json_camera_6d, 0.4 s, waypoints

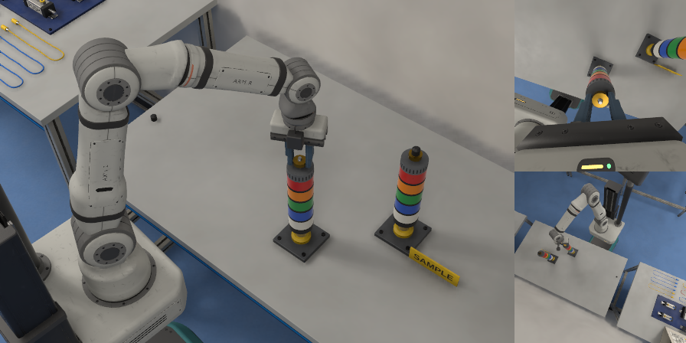R 91 -25 1529, 6 66 75, 97 15 -21, 29. Base. Camera 2194, -6 -65 -75
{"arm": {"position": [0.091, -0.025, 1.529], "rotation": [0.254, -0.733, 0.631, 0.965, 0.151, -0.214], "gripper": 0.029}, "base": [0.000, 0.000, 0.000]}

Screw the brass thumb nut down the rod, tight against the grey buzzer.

{"arm": {"position": [0.091, -0.024, 1.530], "rotation": [0.827, -0.453, 0.333, 0.559, 0.599, -0.574], "gripper": 0.017}, "base": [0.000, 0.000, 0.000]}
